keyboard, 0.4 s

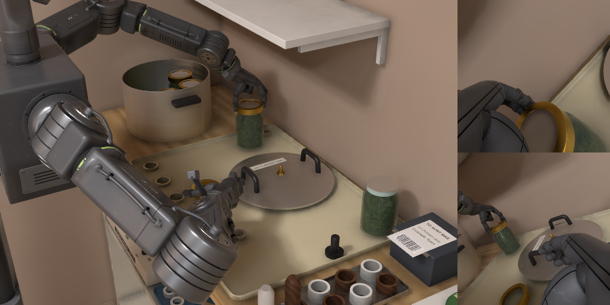R -64 709 1138, -50 34 80, 85 0 53, 81, tips 12 -19 99, 18 98 99, 3 99 100, -11 99 97, -23 94 81. L 32 705 1534, -4 100 4, -92 -2 -38, 68, tips 13 -2 105, 20 -82 106, 5 -82 105, -9 -35 47, -18 -35 43. Base. Camera 832, -2 49 87, 100 3 0

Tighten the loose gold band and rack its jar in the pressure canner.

L> d1 w1 e32 x15
